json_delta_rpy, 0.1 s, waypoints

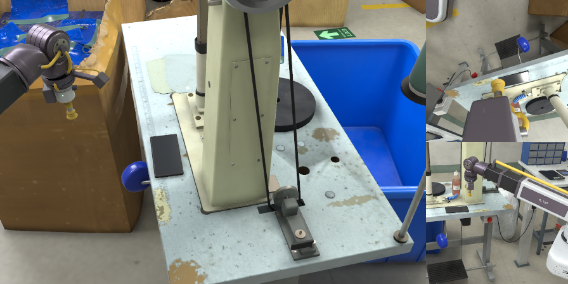R 679 -23 952, 4 -3 -100, 78 63 2, 40. Camera 110 -756 1690, 62 39 -69, 53 -85 0

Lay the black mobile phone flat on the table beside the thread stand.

{"arm": {"position": {"x": 22.9, "y": -17.5, "z": -19.2}, "rotation": {"roll": 0.7, "pitch": -9.8, "yaw": -7.2}}}
